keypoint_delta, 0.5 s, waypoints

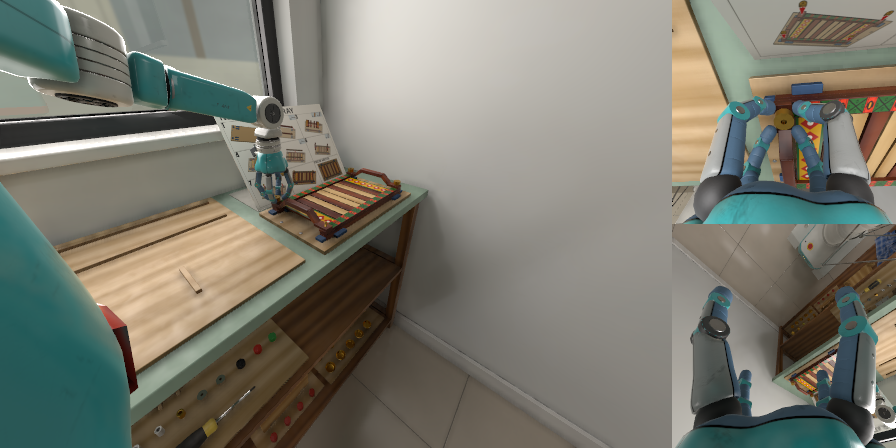R 291 -64 144, 0 100 0, -74 0 67, 126, tips 0 -73 123, 72 0 123, 0 72 123, -72 0 123. L -170 269 582, -1 100 0, 3 0 100, 30, tips 0 22 123, 22 0 123, 0 -22 123, -22 0 123. Base. Head 42 32. Camera 331, 0 53 85, 100 0 0

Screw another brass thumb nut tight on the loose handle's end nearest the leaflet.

R500500500 L500500501450499472551500524t500500500i501500500m500500500r500500500 B500500500
